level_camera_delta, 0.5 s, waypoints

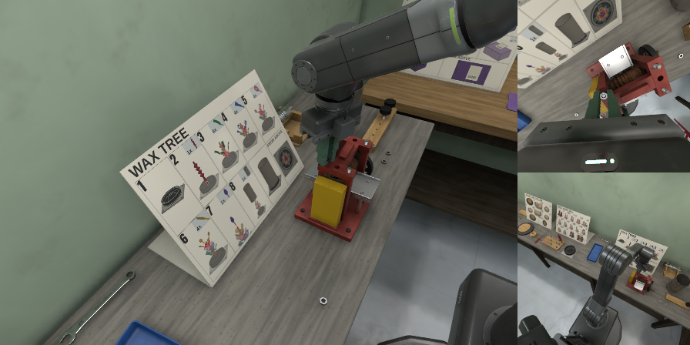R 119 443 500, 0 100 0, 85 0 53, 12. Camera 626, -3 69 72, 100 5 0

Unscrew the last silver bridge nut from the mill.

R500499500500503500515
